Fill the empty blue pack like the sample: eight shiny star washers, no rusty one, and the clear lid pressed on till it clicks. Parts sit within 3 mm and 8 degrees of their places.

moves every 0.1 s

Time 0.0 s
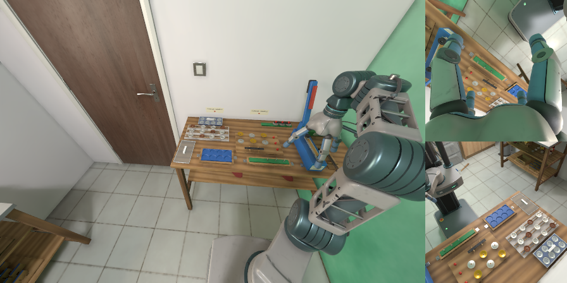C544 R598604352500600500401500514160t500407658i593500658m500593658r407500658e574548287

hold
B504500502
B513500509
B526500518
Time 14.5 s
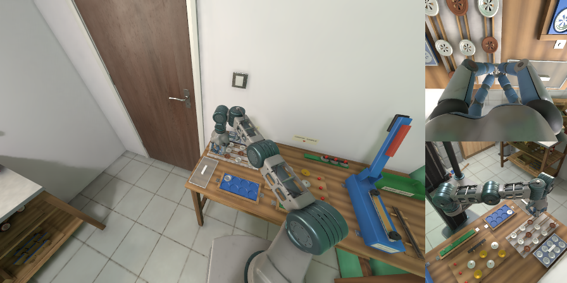C544 R507658393500600501409501459019t500482658i519500658m500519657r481500658e546603341

R506500448
R506500448
R506500447
R506501447
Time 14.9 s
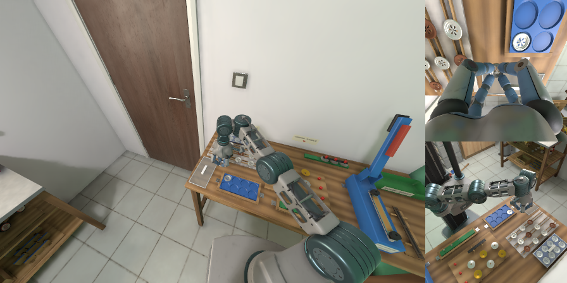C544 R510658371500600502409501459019t500482658i519500658m500519657r481500658e552603325

R506502448e507497455
R506503449
R506506452
R505512460
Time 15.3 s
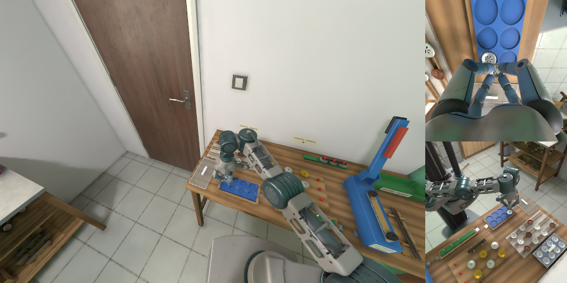C544 R512663350500600501409501459019t500482658i519500658m500519657r481500658e554607306

R503516472
R502517484
R501514493
R501508498
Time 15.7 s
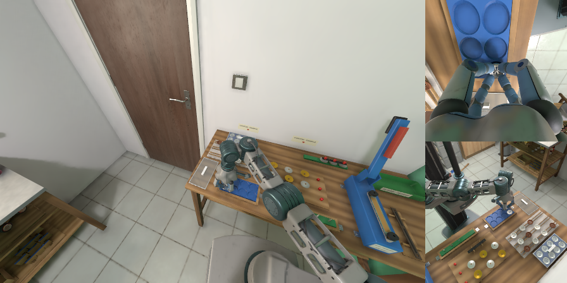C544 R513669344500600500409500459019t500482658i519500658m500519657r481500658e553612299

hold
hold
hold
Rt500507496i488500494m500490495r511500494
R500501500t500500498i497500497m500498497r503500497
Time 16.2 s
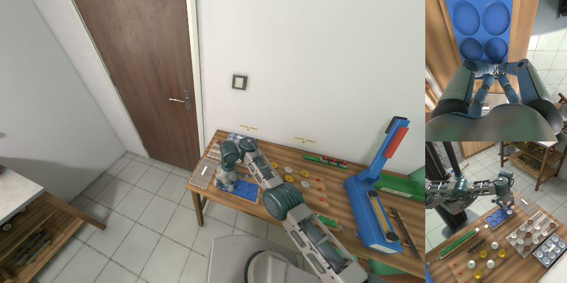C544 R513669344500600500409500459019t500482658i519500658m500520657r481500658e554613299

Rt500492499i507500499m500507499r493500499
R500500500t500489500i510500500m500510500r489500500
R500495500t500490501i511500501r489500501
R500491502i510500501r492500501
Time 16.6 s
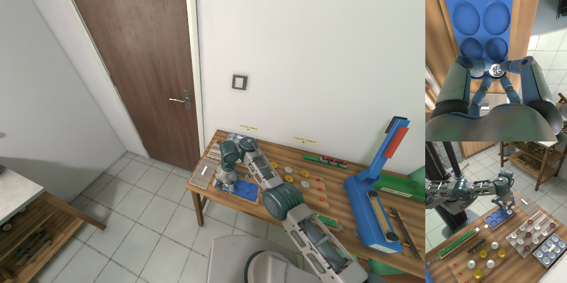C544 R513669344500600500409500459036t500472657i527500657m500527657r473500657e553612299

R502485511i504500501r497500501
R504482523i501500500
R506485537500501500500i499500500
R507490548r501500500
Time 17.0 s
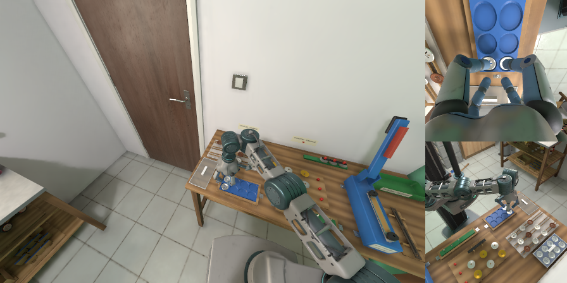C544 R515662353500600500408500460040t500470657i531500658m500529657r470500658e555606307

R508496553
R509499554i499500500
R509500554
R509499554
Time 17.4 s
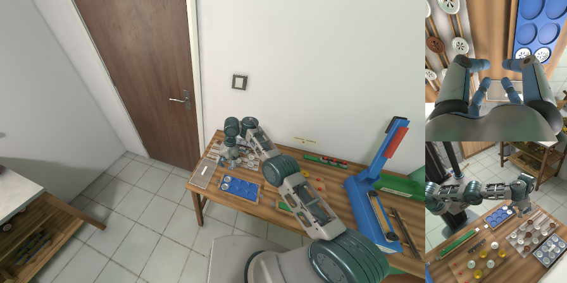C544 R518661376500600499408500460040t500470657i530500658m500529657r471500658e557604325

R509500554
R509501554
R508504550
R507506543
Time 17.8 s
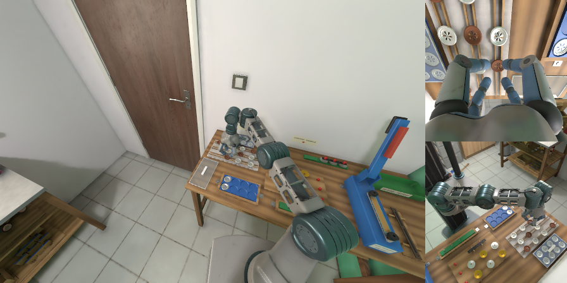C544 R522662398500600499408499460040t500470657i530500658m500529657r471500658e555604342

R505510532
R504513521
R503511510
R502506503501500500500
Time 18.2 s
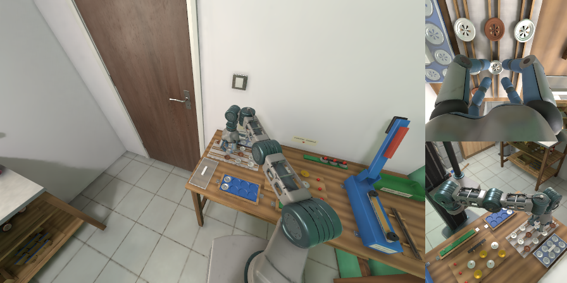C544 R523666408500600499408500460040t500470657i530500658m500529657r471500658e553609348

hold
R500501500
hold
R500500500
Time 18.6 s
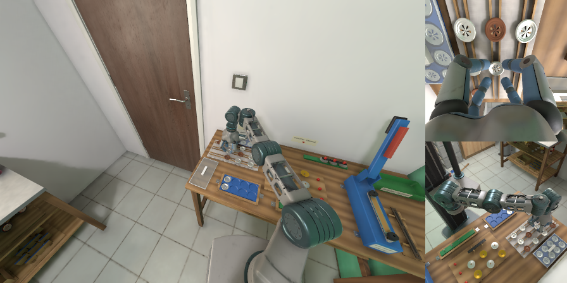C544 R523667408500600500408500460040t500470657i530500658m500529657r471500658e553611348

hold
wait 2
R500506500t500511500i488500500m500489500r513500500
R500511499
R500509499t500511500i489500499m500489500r506500499
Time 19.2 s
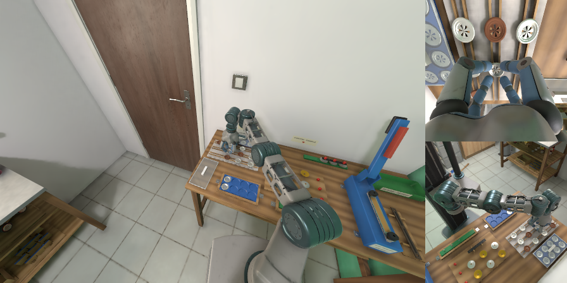C544 R523669408500600500408500460025t500478657i522500658m500523657r479500658e553613348

R500503500t500505500m500495500r504500499
Rt500501499i497500499m500498499r505500498
Rt500504497i491500496m500493496r511500496
R500503500t500508495i486500493m500487493r515500493
R500502500t500509496i485500492m500486493r517500492
R500498500t500509496
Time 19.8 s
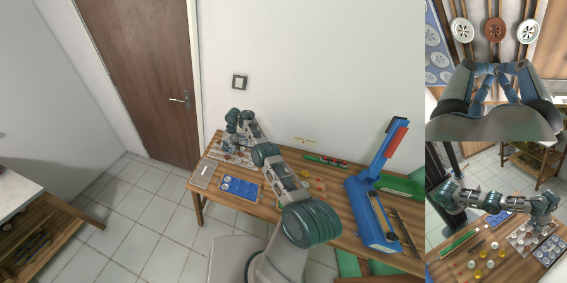C544 R523670408500600500408500460019t500481657i519500657m500519657r481500657e553613348

R500492498
R501484489t500507496i487500493m500488494r514500493
R502480479t500506497i489500495m500490495r512500494
R504483466i488500495r513500494
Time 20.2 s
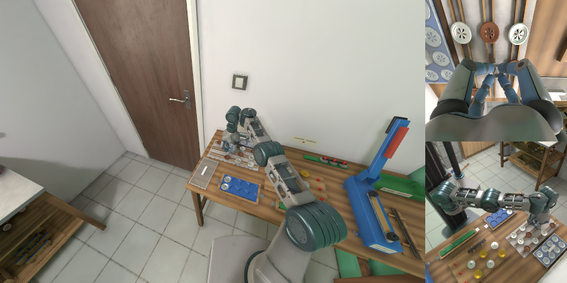C544 R524664404500600500408500460019t500481657i519500657m500519657r481500658e555608345

R504489457t500507497i487500494m500488494r514500493
R505494451t500508496i485500493m500487493r516500492
R505498450t500509496i484500492m500486493
R504500450
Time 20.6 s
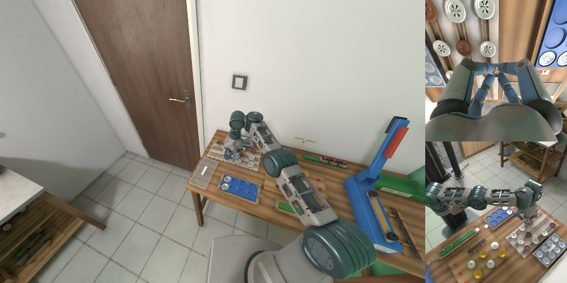C544 R526661384500600501408501460019t500481657i519500657m500519657r481500658e560606330

R504501450
R504501450
R504503451
R504507455e501505460
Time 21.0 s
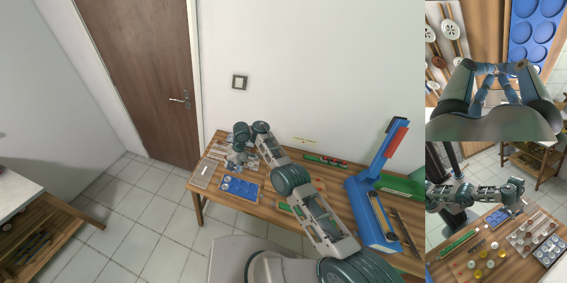C544 R527662363500600501408500460019t500481657i519500657m500519657r481500658e563606312

R503511462e499507464
R502515473e498511476
R501516485
R501513494
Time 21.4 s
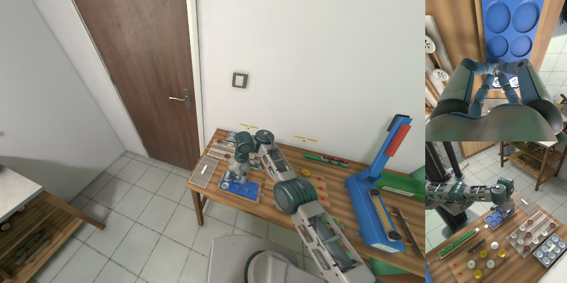C544 R528665352500600501408500460019t500481657i519500657m500519657r481500658e562609301

R501508498e499507494
hold
hold
hold
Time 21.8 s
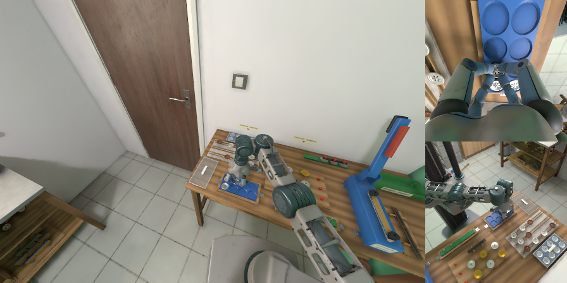C544 R529668351500600500408500460019t500481657i519500657m500519657r481500658e562612300

hold
R500500500
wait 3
Rt500507497i487500493m500488494r514500493
R500501500t500500499i496500497m500497497r504500497
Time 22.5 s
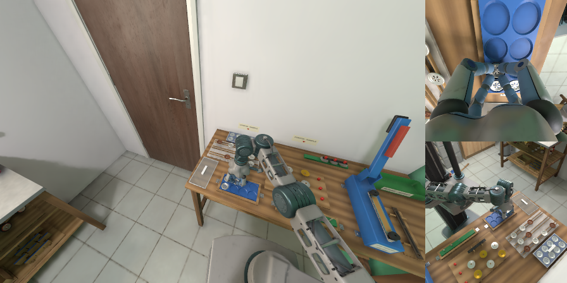C544 R529668351500600500408500460019t500481657i519500657m500519657r481500658e562612300

Rt500492500i507500499m500507499r493500499
R500500500t500489501i511500500m500510500r489500500
R500496500i511500501m500511502r488500501
R500492502t500492501r490500501
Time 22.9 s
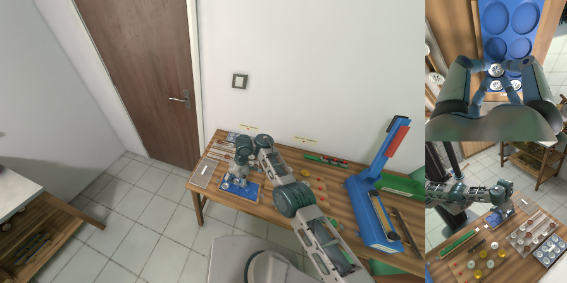C544 R529667351500600500408500460038t500471657i528500657m500528657r472500657e562611300

R500486510t500497501m500503501r496500501
R500482521t500499500i501500500r499500500
R500485534t500501500r501500500
R500490544i499500500
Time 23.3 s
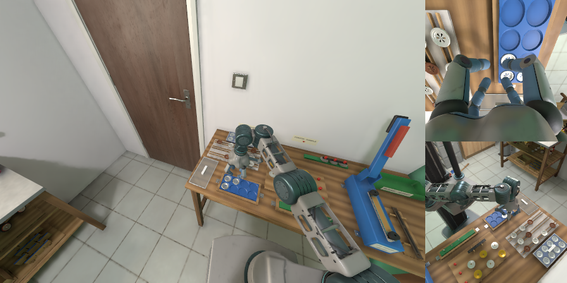C544 R529661362500600499408500460041t500470658i530500657m500530658r470500658e563604307

R499495550
R499498551
R500499551
R500500551
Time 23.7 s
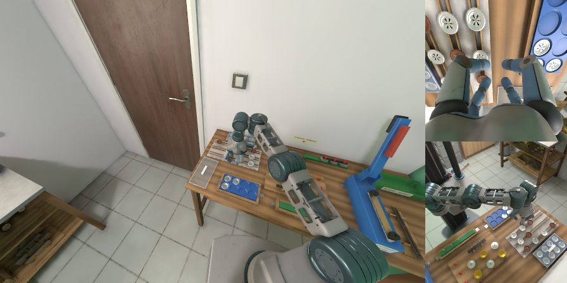C544 R528660383500600499408499460040t500470657i529500657m500530658r470500657e562602326

R500500551
R500500551
R500500551
R500501550
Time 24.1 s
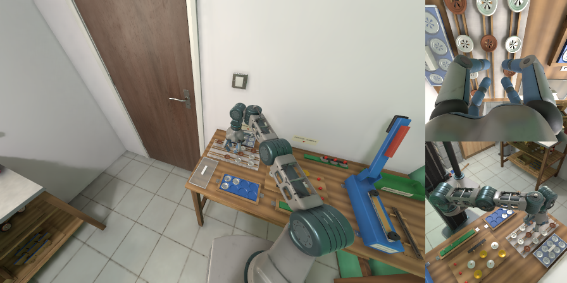C544 R528660405500600498408499460040t500470657i529500657m500530658r470500657e558602343

R499504546
R500507541
R500510530
R500512519
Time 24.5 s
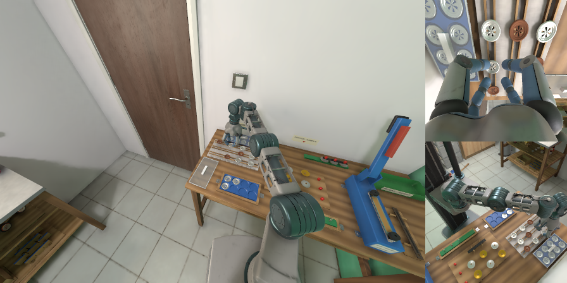C544 R528663420500600499408499460040t500470657i529500657m500530658r470500657e550605354

R501510510
R501506504
R501503501
hold
